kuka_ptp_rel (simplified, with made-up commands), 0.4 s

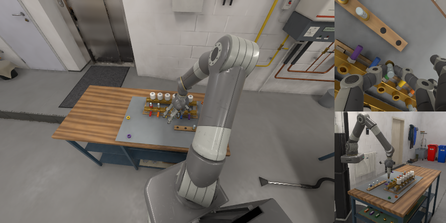R joints 44 36 26 112 -29 45 -116, 521 -170 113, -1 8 -100, -11 99 8, 8, tips 0 -17 175, 30 95 175, 0 14 177, -30 101 173. Torso joints 837. Base. Head -22 51. Camera 11 127 861, 58 -24 -77, -38 -92 0

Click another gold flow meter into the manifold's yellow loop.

PTP_REL {A1 -9.62, A2 7.35, A3 -0.64, A4 -16.79, A5 -2.99, A6 10.69, A7 1.99}
GRIP(0.0)
SET_ring({ring_x 0.0, ring_y -3.6, ring_z 1.4})
